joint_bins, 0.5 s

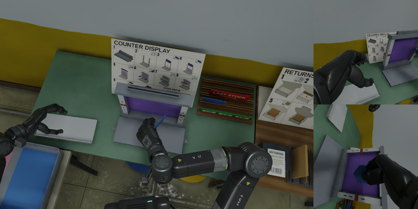R joints 134 30 -82 126 64 -86 34, 491 -38 226, 59 -32 -74, 59 80 13, 0, tips 15 41 123, 19 53 124, 3 54 126, -12 63 122, -27 65 110. L joints 128 83 -86 101 123 -56 18, 527 319 235, 9 -66 -75, -96 14 -24, 60, tips 15 -9 124, 21 -84 125, 4 -85 125, -12 -85 122, -28 -87 109. Torso joints 111. Base. Camera 224 -32 1163, 37 -2 -93, -2 -100 2

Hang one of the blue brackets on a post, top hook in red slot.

110 88 123 88 120 184 82 0 128 128 128 128 128 128 128 128 128 128 128 128 128 128 128 129 128 129 128 128 127 129 162 128 128 128 128 128 128 128 128 128 128 128 128 128 128 128 127 128 128 128
